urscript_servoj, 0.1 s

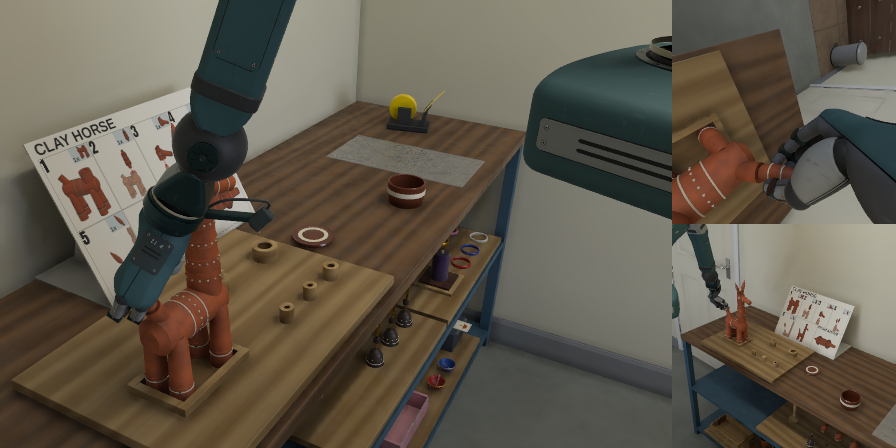R joints -46 65 95 -10 -82, 487 392 197, 65 -19 -74, -29 84 -47, 15, tips 16 30 124, 21 61 125, 4 59 125. Torso joints 936. Base. Camera -148 679 648, 64 -61 -46, -67 -74 4
servoj([-0.7972, 1.1278, 1.6614, -0.1663, -1.4254])
rq_move(216)
set_thumb([0.016, 0.030, 0.124])
set_index([0.021, 0.061, 0.125])
set_middle([0.004, 0.059, 0.125])
set_torso([0.936])
set_base([0.000, 0.000, 0.0000])

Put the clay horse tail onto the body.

servoj([-0.7934, 1.1352, 1.6594, -0.1723, -1.4288])
rq_move(255)
set_thumb([0.017, 0.042, 0.121])
set_index([0.021, 0.053, 0.122])
set_middle([0.004, 0.055, 0.124])
set_base([0.000, 0.000, 0.0002])
